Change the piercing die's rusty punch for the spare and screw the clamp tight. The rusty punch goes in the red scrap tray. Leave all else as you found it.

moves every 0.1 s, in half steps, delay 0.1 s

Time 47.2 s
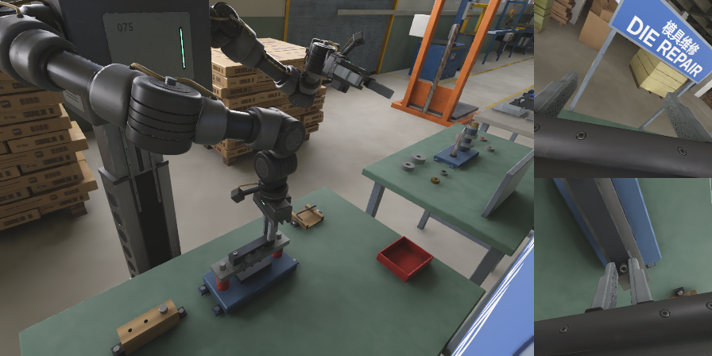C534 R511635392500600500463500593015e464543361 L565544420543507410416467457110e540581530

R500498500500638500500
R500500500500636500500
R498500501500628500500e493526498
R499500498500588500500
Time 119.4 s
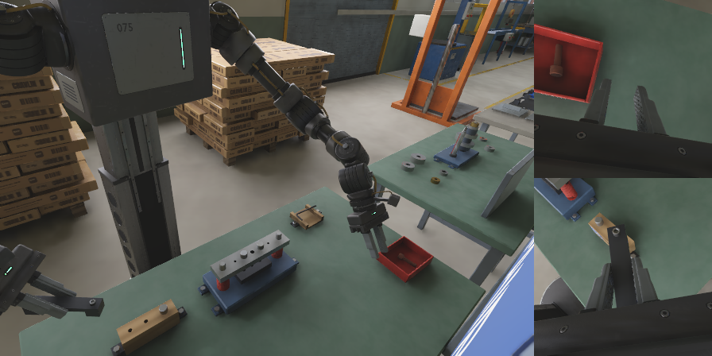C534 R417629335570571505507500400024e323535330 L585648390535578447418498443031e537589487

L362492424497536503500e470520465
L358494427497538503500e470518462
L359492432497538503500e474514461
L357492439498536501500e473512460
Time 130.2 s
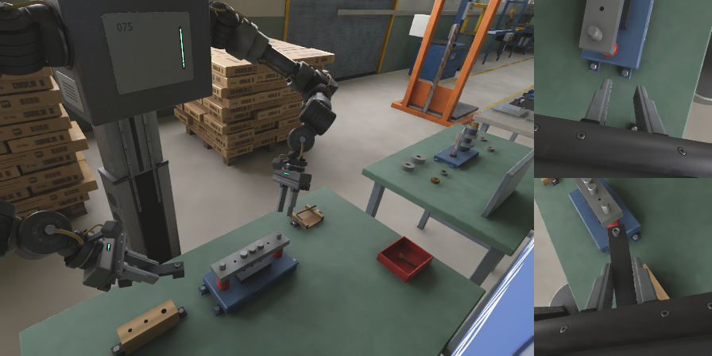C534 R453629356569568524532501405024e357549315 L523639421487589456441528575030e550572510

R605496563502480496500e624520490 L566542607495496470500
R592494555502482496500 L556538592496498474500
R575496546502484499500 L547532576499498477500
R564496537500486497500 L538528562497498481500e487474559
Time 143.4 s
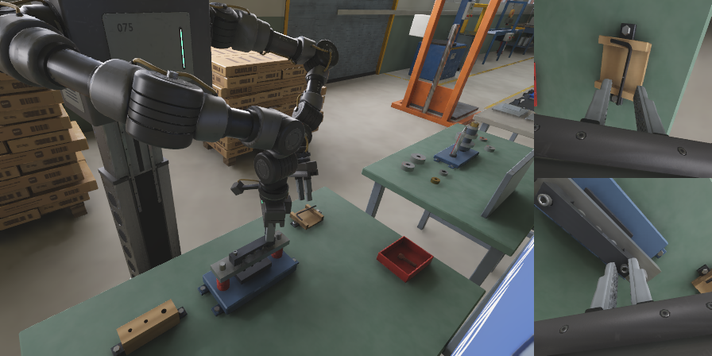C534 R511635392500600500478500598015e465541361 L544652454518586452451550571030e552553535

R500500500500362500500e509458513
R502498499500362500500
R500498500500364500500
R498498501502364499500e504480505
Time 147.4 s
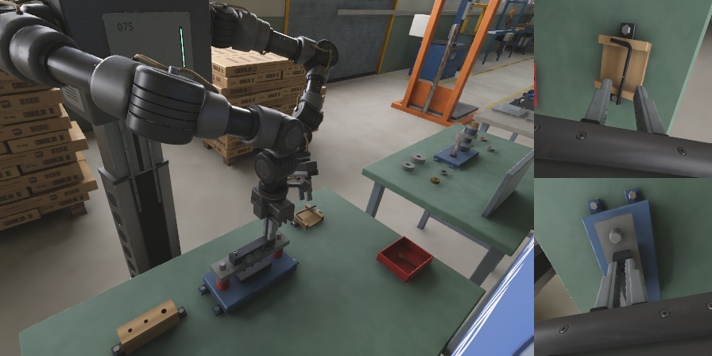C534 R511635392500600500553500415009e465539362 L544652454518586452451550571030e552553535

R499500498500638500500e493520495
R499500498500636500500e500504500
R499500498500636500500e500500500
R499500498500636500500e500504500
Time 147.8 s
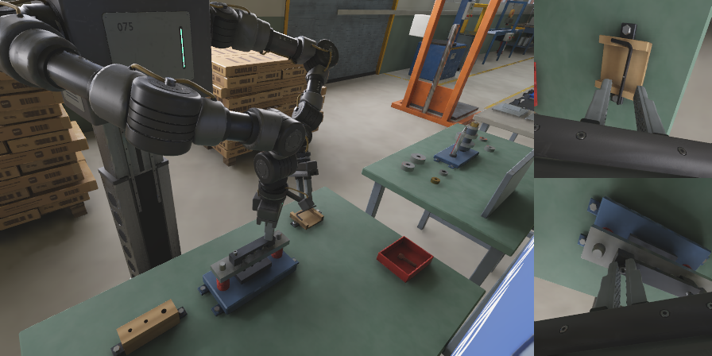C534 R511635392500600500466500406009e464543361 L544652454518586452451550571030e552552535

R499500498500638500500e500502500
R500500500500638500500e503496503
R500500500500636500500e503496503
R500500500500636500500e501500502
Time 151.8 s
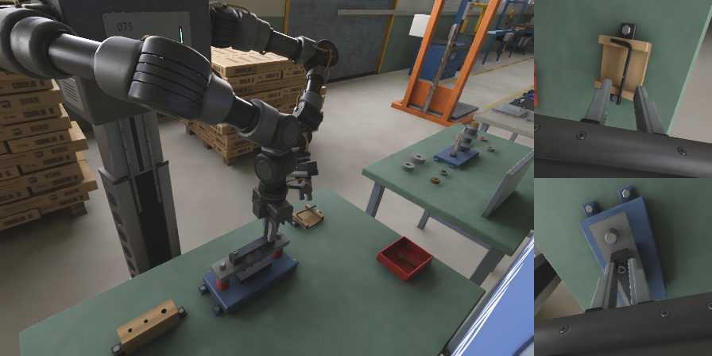C534 R511635392500600500562500422015e467531365 L544652454518586452451550571030e552553534

R500500500500362500500e500506497
R499498498500364500500e502498499
R499500498500362500500e500492503
R500500500500368500500
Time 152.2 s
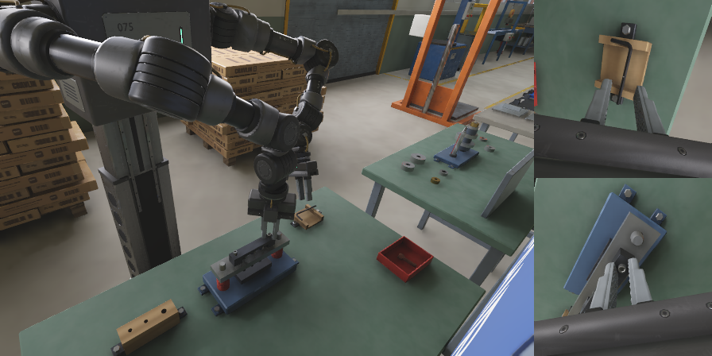C534 R511635392500600500600500500015e467531365 L544652454518586452451550571030e552553535

R500500500500382500500
R498498501500400500500
R500500503500412500500e515446542
R500500500500440500500e516444549
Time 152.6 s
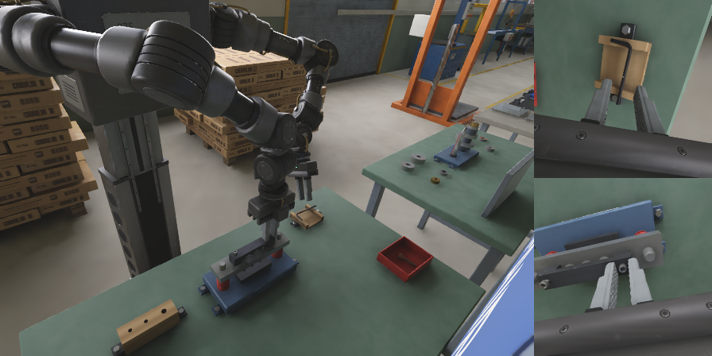C534 R511635392500600500573500568015e468527367 L544652454518586452451550571030e552553535

R499498498500470500500
L498500501
hold
hold
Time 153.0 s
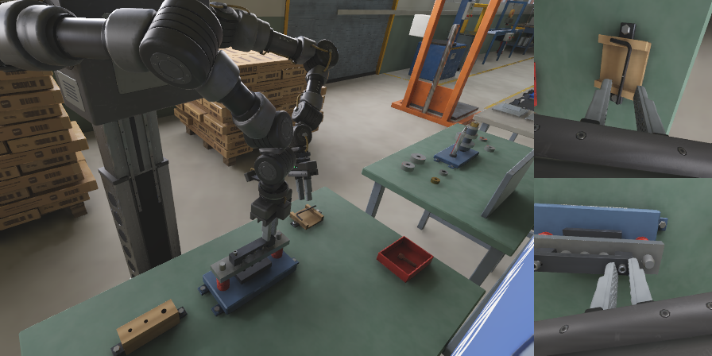C534 R511635392500600500558500582015e470520374 L544652454518586452451550571030e552553535

hold
R500500500500550500484e491534471
R500498500500600500500
R499500498500634500500e485558452
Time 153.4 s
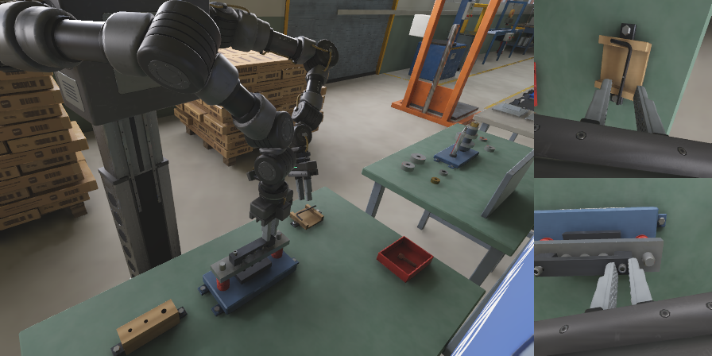C534 R511635392500600500572500570015e470521372 L544652454518586452451550571030e552553534

R500500497500636500500e484558463
R502500499500636500500
R502500499500638500500
R502500499500636500500
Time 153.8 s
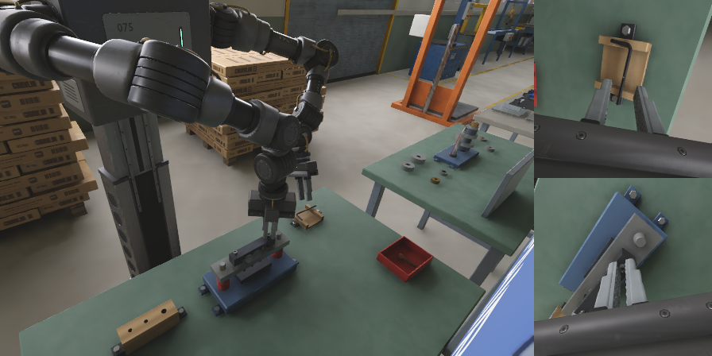C534 R511635392500600500599500488009e467532364 L544652454518586452451550571030e552553535

R502500499500638500500
R502500499500638500500
R502500499500636500500
R502500499500636500500
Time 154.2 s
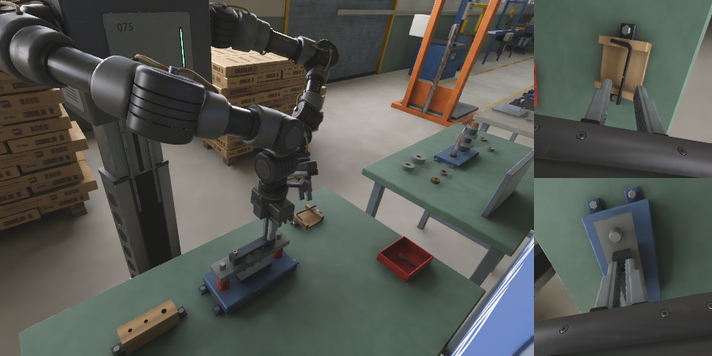C534 R511635392500600500552500415009e465539362 L544652454518586452451550571030e552553535

R502500499499636498500e493514495
R502502499499636498500e500500500
R502502499499636498500e500498500
R502502499500636500500e500502500
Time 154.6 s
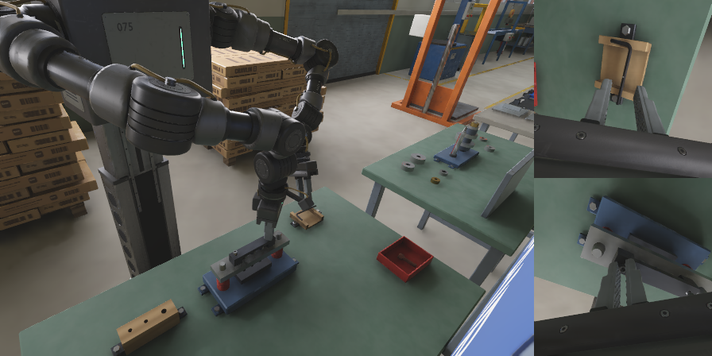C534 R511635392500600500466500406008e464543361 L544652454518586452451550571030e552553535

R502502499500636500500e501500502
R502502499500638500500e501494502
R500502497500638500500e499500498
R500502497500638500500e499504498
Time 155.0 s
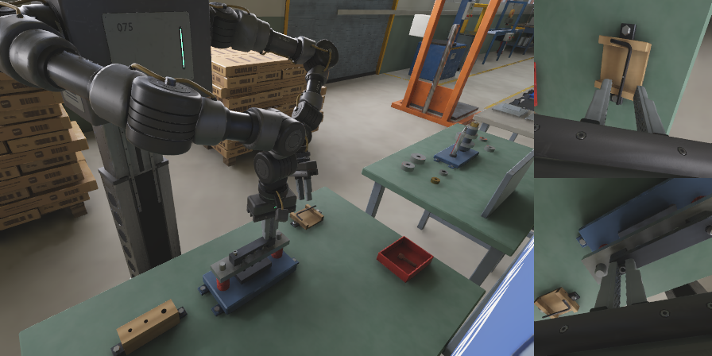C534 R511635392500600500405500468008e464543361 L544652454518586452451550571030e552553535

R500502497500638500500e500502500
R500502497500638500500e501502502
R500502497500636500500e500502500
R500502497500638500500e504498502
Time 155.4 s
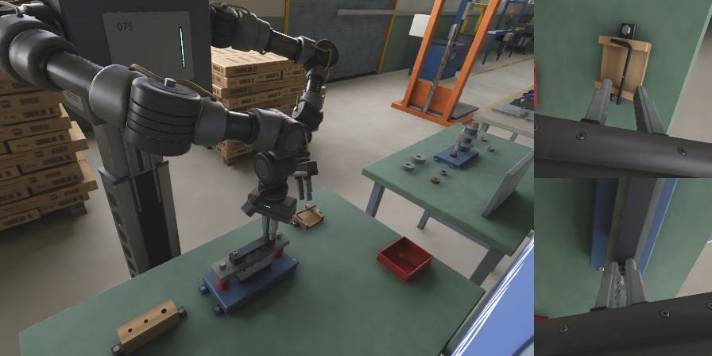C534 R511635392500600500416500554008e464544361 L544652454518586452451550571030e552553535

R500502497500638500500e500500500
R500502497500638500500e500502500
R500502497500638500500
R500502497500638500500e498522501
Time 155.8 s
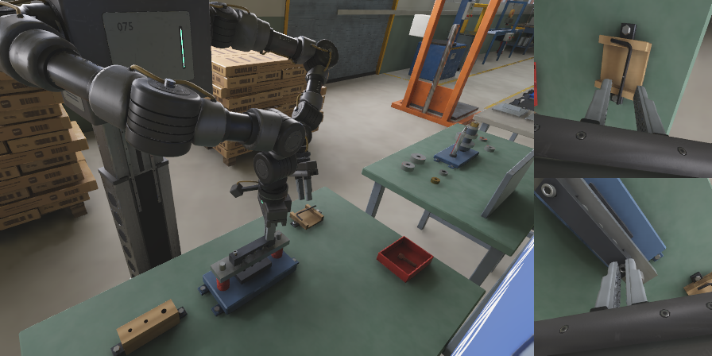C534 R511635392500600500490500599008e464544361 L544652454518586452451550571030e552552535

R502502499500628500500
R500502497500586500500
hold
hold
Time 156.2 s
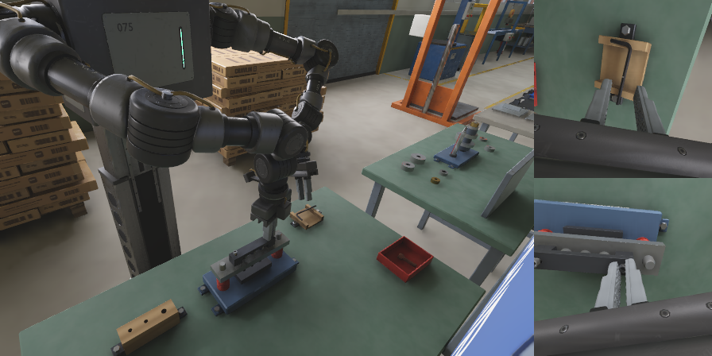C534 R511635392500600500557500582008e463548361 L544652454518586452451550571030e552553535

R502502499500500500500
hold
hold
R499500498500500500500
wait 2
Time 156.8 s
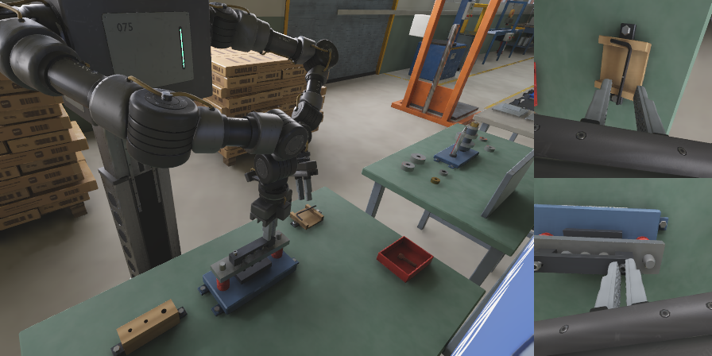C534 R511635392500600500559500581008e463548361 L544652454518586452451550571030e552553535

hold
R499500498500500500500
hold
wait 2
R500500500500448500510e507470502
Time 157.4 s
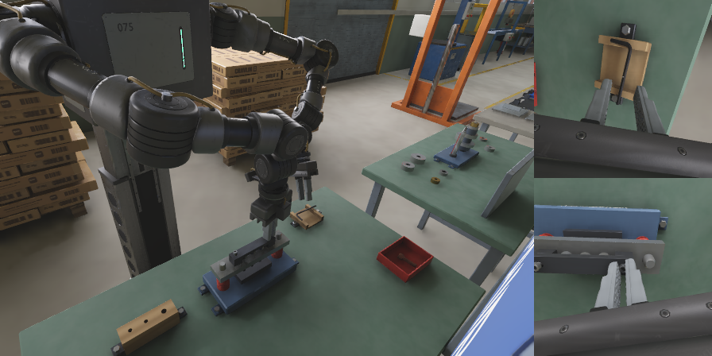C534 R511635392500600500559500581008e463548361 L544652454518586452451550571030e552553535

R502500499500398500507
R502500499500366500500
R500500500500362500500e512462508
R498500501500362500500
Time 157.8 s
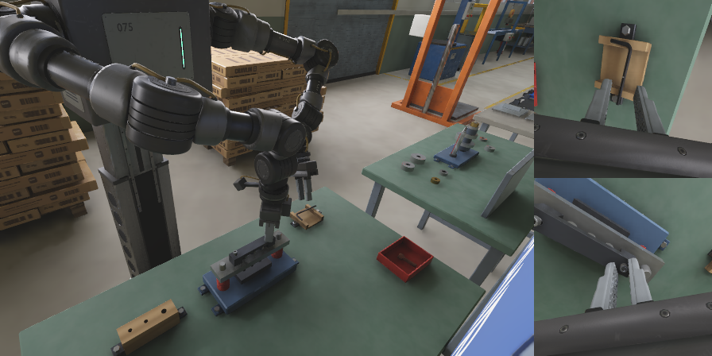C534 R511635392500600500501500600015e464543361 L544652454518586452451550571030e552553535

R498500501500360500500
R498498501500362500500
R500498500502362499500
R500500500502362499500
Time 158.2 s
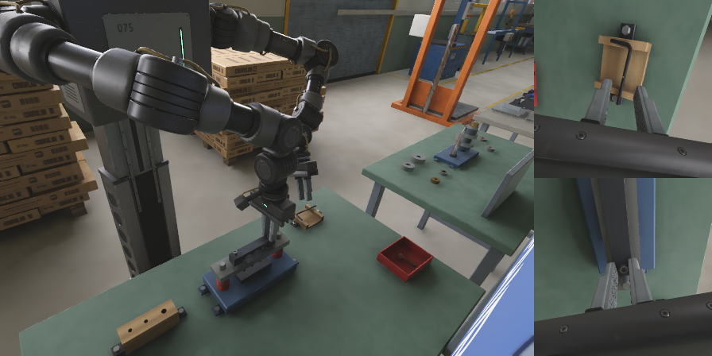C534 R511635392500600500422500562015e466536363 L544652454518586452451550571030e552553535

R500500500500364500500
R500500500499364498500e505490506
R500498500500364500500e500502500
R499500498500362500500e500506497
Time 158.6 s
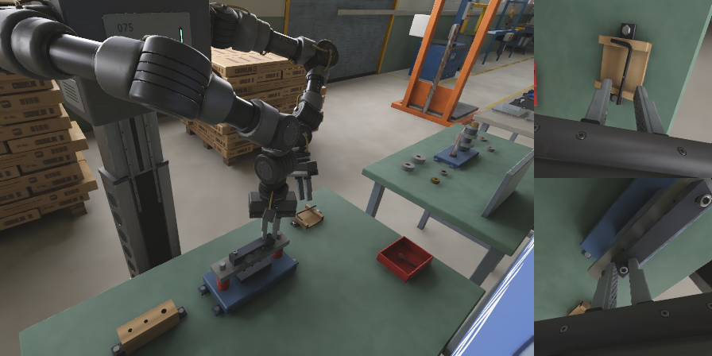C534 R511635392500600500403500478015e467531365 L544652454518586452451550571030e552553535

R499500498500364500500e499502498
R500500500500364500500e500496503
R500500500500364500500e498498501
R500500500500362500500e501500502
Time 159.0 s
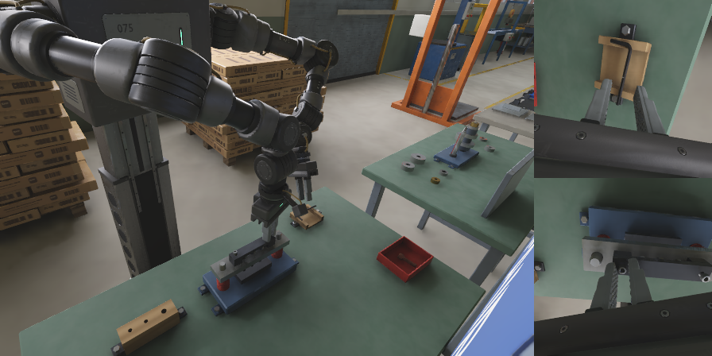C534 R511636392500600500456500410015e467532365 L544652454518586452451550572030e552553535

R500498500502362499500e499500496
R500500500502362499500e500500497
R500500500500360500500e498500501
R500500500500362500500e500498503
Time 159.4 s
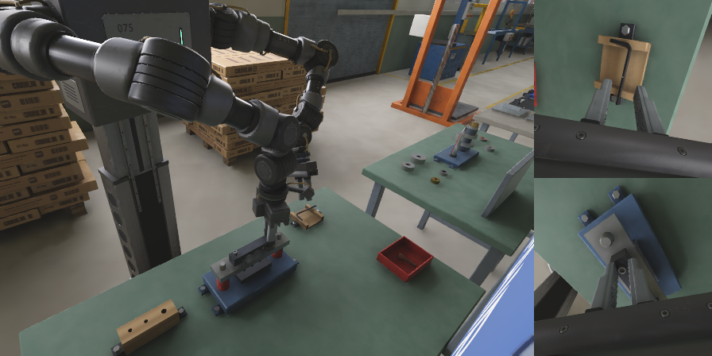C534 R511635392500600500543500410015e467532365 L544652454518586452451550571030e552553535

R498500501500362500500e497500500
R498500501500362500500e499504498
R499498498500364500500
R500500500500362500500
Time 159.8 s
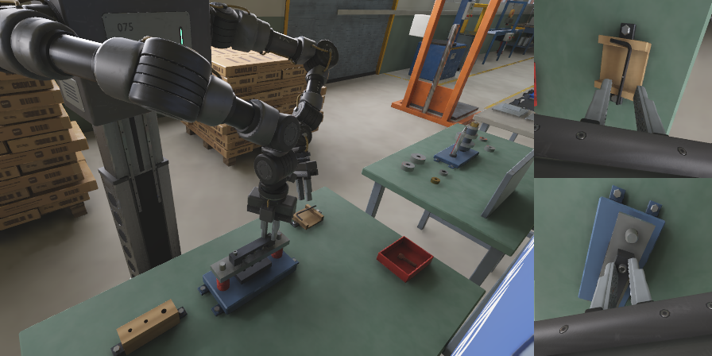C534 R511635392500600500597500478015e467532365 L544652454518586452451550571030e552553535

R499500498500366500500
R500500500500382500500
R500498500500400500500
R500500503502414499500e512462535
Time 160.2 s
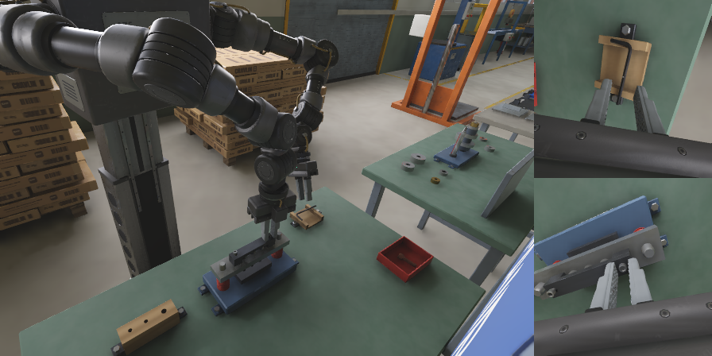C534 R511635392500600500582500557015e469526368 L544652454518586452451550571030e552552534

R499498498500440500500e511460538
R499500498500470500500
hold
hold
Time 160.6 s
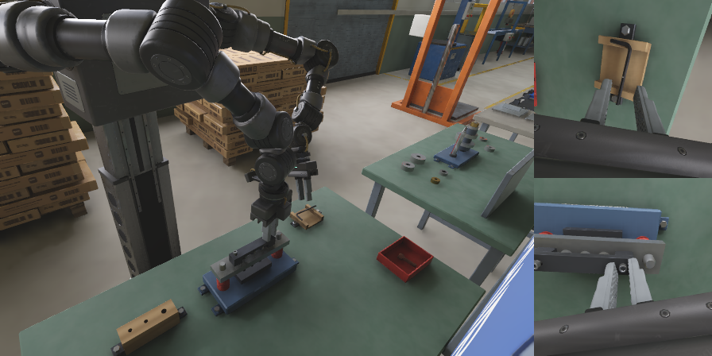C534 R511635392500600500558500582015e470520374 L544652454518586452451550571030e552553535

R499500498
hold
R498500501500504500484
R498500501500542500500e492524472
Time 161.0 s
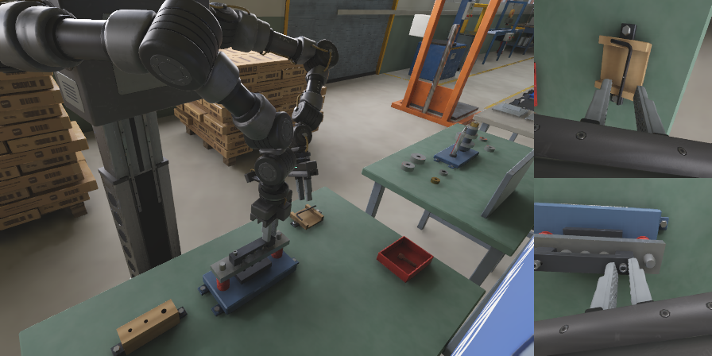C534 R511635392500600500558500581015e470520374 L544652454518586452451550571030e552553535

R500500500500588500500e486548456
R499500498500624500500
R502500499500636500500e484560463
R500500500500640500500
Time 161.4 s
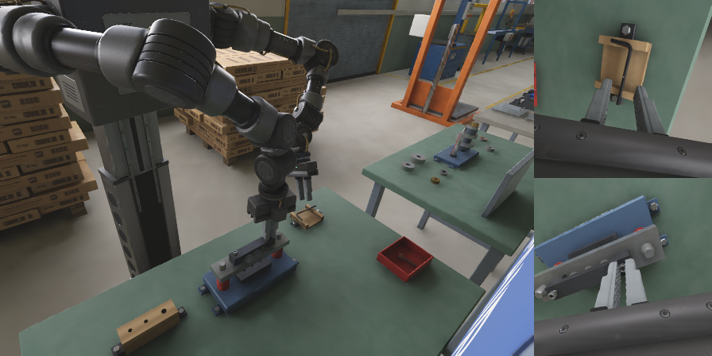C534 R511635392500600500593500537008e468526368 L544652454518586452451550571030e552553535

R500500500502638499500
R500500500502638499500
R500500500500636500500
R502500499500636500500
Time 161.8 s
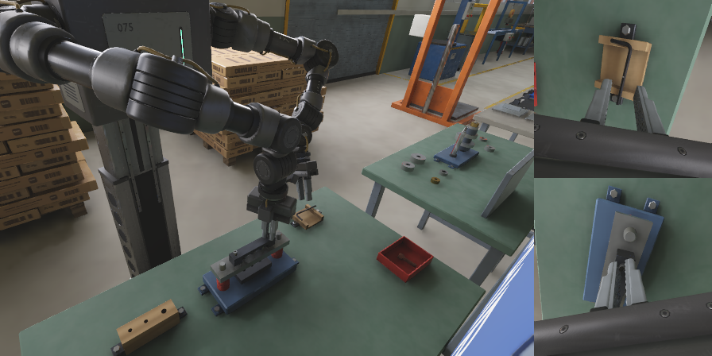C534 R510635392500600500587500450008e466536363 L544652454518586452451550571030e552553535

R502500499500638500500
R502500499500638500500
R502500499500636500500e495518497
R502500499499638498500e500502500
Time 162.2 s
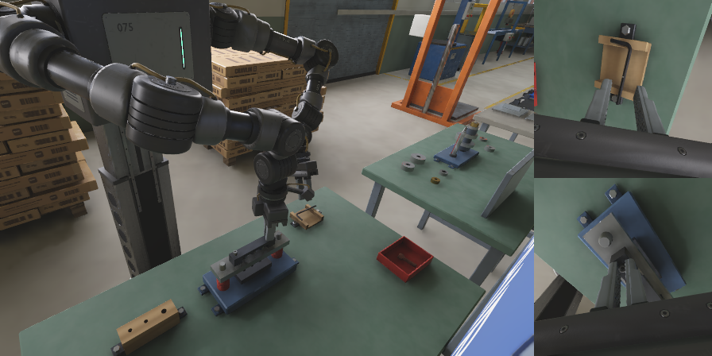C534 R510635392499600500515500401008e464543361 L544652454518586452451550571030e552553535

R502500499499638498500e499498498
R503500497499638498500e499504498
R503500497500638500500e500498500
R502500496500638500500e504494502
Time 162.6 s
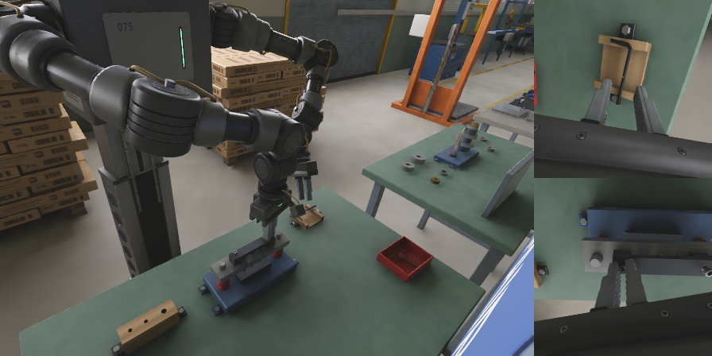C534 R510636392500600500432500427008e464544361 L544652454518586452451550571030e552553535

R502500496500636500500e504498502
R502500496500638500500e499498498
R502500496500638500500e500502500
R500500497498638501500e500502503
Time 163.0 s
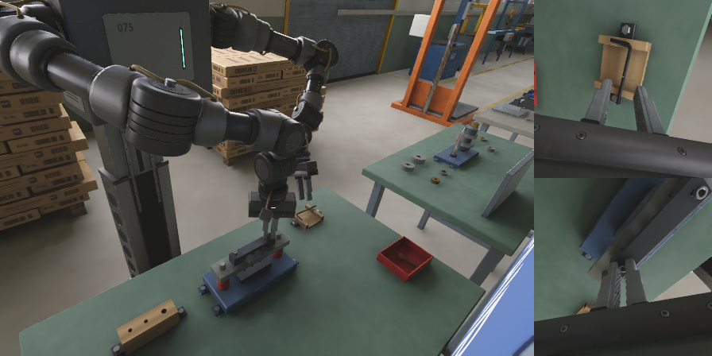C534 R511636392500600501400500507008e464544361 L544652454518586452451550571030e552553535

R500500497498636501500e498500501
R500500497498638501500e503494503
R500500497500636500500e499500498
R500500497500636500500e499500498
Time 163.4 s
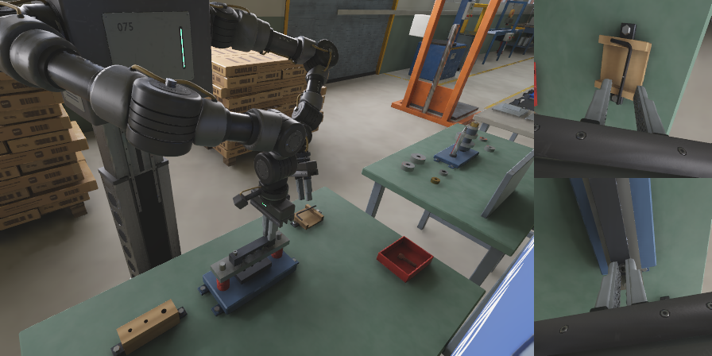C534 R511636392500600500444500583008e464544361 L544652454518586452451550571030e552553535

R500500497500638500500
R499500498500638500500e496518498
R499500498500636500500
R499500498500598500500
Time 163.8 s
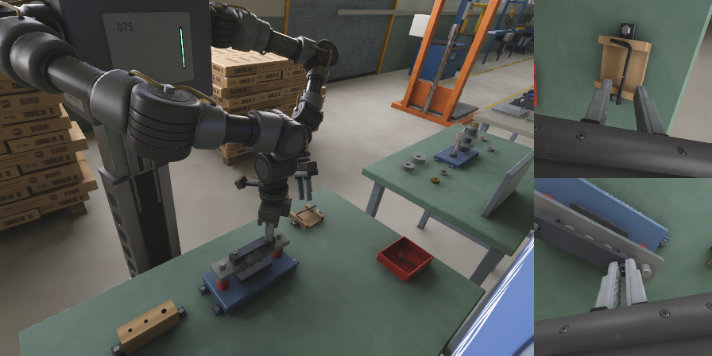C534 R511636392500600500529500596008e463546361 L544652454518586452451550571030e552553535

R499500498500548500500
hold
hold
R500500500500450500510e506474500
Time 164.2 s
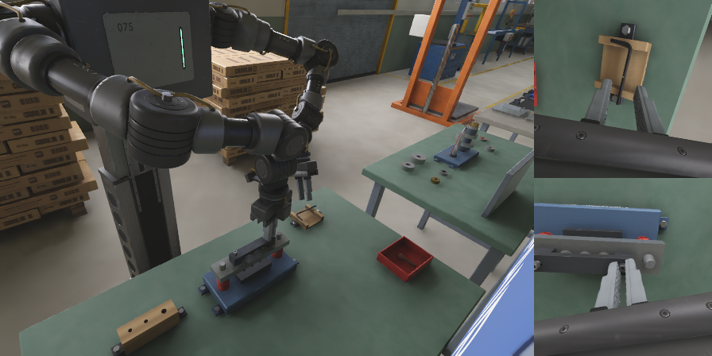C534 R511636392500600500558500581008e463549361 L544652454518586452451550571030e552553535

R499500498500400500507e508456501
R499500498500366500500
R499500498500364500500e511458506
R501500502500362500500
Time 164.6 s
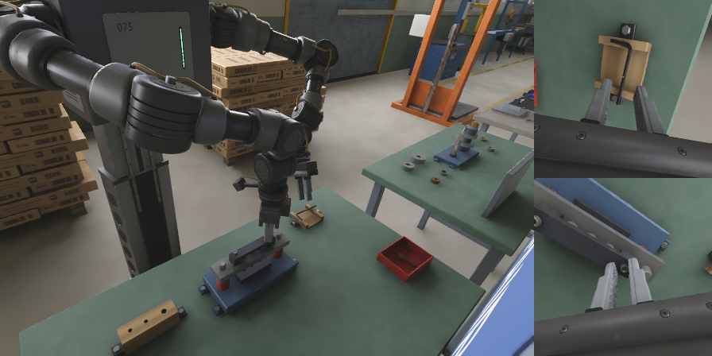C534 R511636392500600500500500600015e464543361 L544652454518586452451550571030e552553535

R500500500500362500500
R498500501500362500500
R500500500500364500500
R500500500500364500500
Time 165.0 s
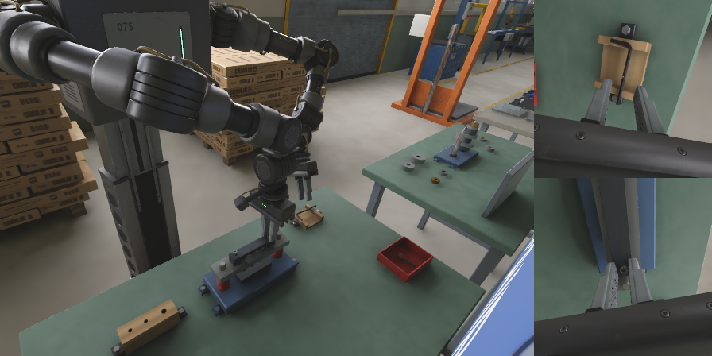C534 R511636392500600500422500562015e466536363 L544652454518586452451550571030e552553535

R500498500500364500500e508474512
R499498498500362500500e504486505
R500500500500362500500e497500500
R500500500500364500500e497508497
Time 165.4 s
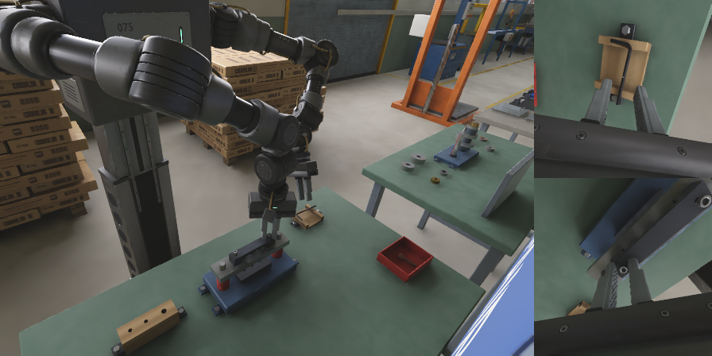C534 R511635392500600500403500477015e467531365 L544652454518586452451550571030e552553535

R500500500500364500500e499506498
R500500500500362500500e500502500
R500500500500362500500e500494503
R500500500500362500500e501498502
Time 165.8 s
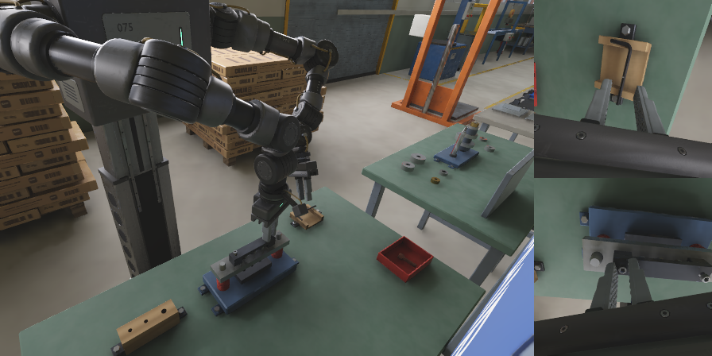C534 R511635392500600500457500410015e467532365 L544652454518586452451550571030e552553535

R500500500502364499500e499502496
R499500498502364499500e500496497
R499502498500362500500e498498501
R500500500500362500500e501502502
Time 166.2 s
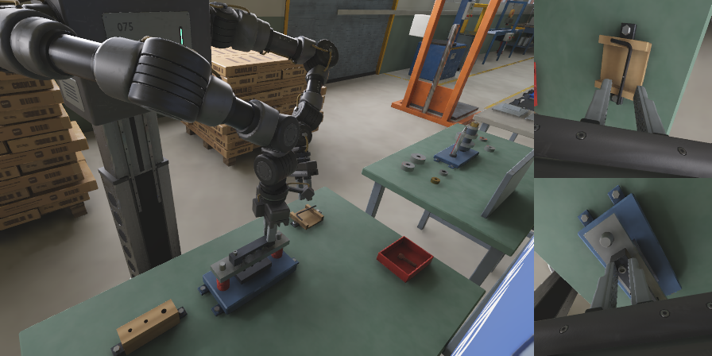C534 R511636392500600500543500410015e467532365 L544652454518586452451550571030e552553535

R501500502500370500500e499508498
R500500500500412500500
hold
hold
